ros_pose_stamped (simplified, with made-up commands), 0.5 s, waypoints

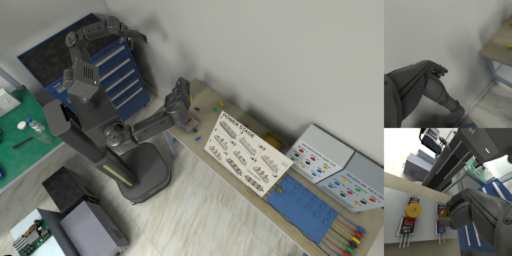R 431 -32 72, 0 0 -100, -97 26 0, 17, tips 13 25 105, 18 54 105, 4 55 105, -11 49 102, -23 51 92. L 448 331 312, 0 0 -100, -100 0 0, 81, tips 13 10 103, 18 -89 104, 3 -90 105, -11 -90 102, -24 -88 86. Base. Camera 183 -783 1211, 21 42 -88, 83 -55 -7
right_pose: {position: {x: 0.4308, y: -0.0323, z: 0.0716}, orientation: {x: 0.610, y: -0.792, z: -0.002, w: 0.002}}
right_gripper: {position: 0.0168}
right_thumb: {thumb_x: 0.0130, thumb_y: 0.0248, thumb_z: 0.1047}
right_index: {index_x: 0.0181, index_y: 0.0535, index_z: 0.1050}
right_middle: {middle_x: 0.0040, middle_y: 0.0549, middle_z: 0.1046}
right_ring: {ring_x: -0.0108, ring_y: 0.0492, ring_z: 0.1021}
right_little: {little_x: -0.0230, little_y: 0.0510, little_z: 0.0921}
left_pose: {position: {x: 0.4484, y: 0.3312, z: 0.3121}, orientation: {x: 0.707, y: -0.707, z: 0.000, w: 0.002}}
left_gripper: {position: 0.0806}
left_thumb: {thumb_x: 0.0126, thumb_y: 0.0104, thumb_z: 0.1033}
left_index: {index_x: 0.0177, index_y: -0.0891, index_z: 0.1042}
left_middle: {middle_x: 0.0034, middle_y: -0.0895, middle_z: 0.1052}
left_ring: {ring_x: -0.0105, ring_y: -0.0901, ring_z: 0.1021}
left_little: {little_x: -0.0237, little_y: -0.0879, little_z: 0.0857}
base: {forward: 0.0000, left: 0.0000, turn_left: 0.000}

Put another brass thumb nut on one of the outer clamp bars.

right_pose: {position: {x: 0.4280, y: -0.0304, z: 0.0708}, orientation: {x: 0.132, y: -0.991, z: 0.002, w: -0.001}}
right_gripper: {position: 0.0025}
right_thumb: {thumb_x: 0.0133, thumb_y: 0.0432, thumb_z: 0.0987}
right_index: {index_x: 0.0170, index_y: 0.0456, index_z: 0.1025}
right_middle: {middle_x: 0.0042, middle_y: 0.0450, middle_z: 0.1006}
right_ring: {ring_x: -0.0108, ring_y: 0.0500, ring_z: 0.1021}
left_pose: {position: {x: 0.4483, y: 0.3307, z: 0.3124}, orientation: {x: 0.707, y: -0.707, z: 0.000, w: 0.001}}
